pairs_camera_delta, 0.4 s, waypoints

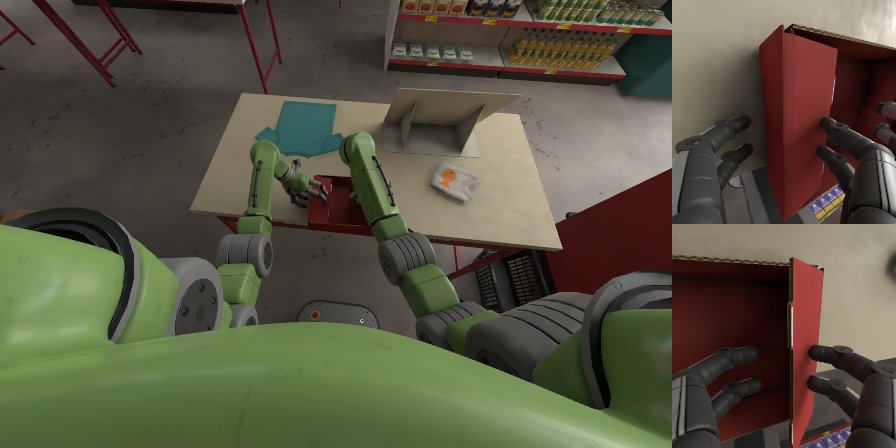R 130 -89 807, 30 42 86, 95 -7 -30, 48, tips 18 -32 130, 18 32 131, -18 32 131, -18 -32 131. L -81 -90 838, 49 41 77, 86 -12 -49, 76, tips 19 47 147, 18 -45 146, -18 -45 147, -18 48 147. Base. Camera 768, 0 -42 -91

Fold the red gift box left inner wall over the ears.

R: position x=-7 y=-1 z=+0 rotation rx=+1.1 ry=-14.2 rz=+6.6 grip=-1 thumb thumb_x=+0 thumb_y=+0 thumb_z=+0 index index_x=+0 index_y=-1 index_z=+0 middle middle_x=+0 middle_y=+0 middle_z=+0 ring ring_x=+0 ring_y=-1 ring_z=+0 | L: position x=-3 y=+6 z=+7 rotation rx=-0.2 ry=-1.4 rz=+0.8 grip=-17 thumb thumb_x=+1 thumb_y=-7 thumb_z=-1 index index_x=+0 index_y=+0 index_z=+0 middle middle_x=+0 middle_y=+0 middle_z=+0 ring ring_x=+0 ring_y=-28 ring_z=-3 | base forward=+0 left=+0 turn_left=+0.0
